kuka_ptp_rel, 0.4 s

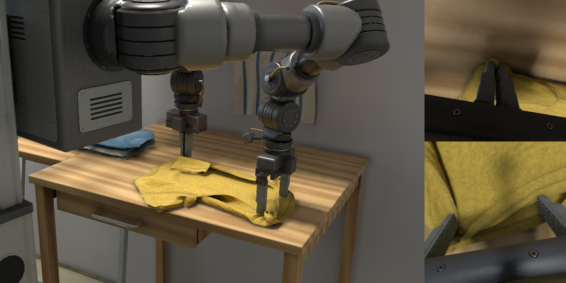R joints 93 35 -123 109 -59 -7 -114, 464 -266 19, 0 0 -100, 99 10 0, 110. L joints 92 4 -120 78 -62 8 -12, 557 79 32, 0 0 -100, 6 -100 0, 5. Torso joints 702. Base. Camera -528 -834 524, 76 57 -31, 61 -79 3

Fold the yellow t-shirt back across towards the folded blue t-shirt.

R: PTP_REL {A1 0.41, A2 3.35, A3 -0.69, A4 -0.62, A5 0.37, A6 0.46, A7 -3.95}
L: GRIP(6.7)
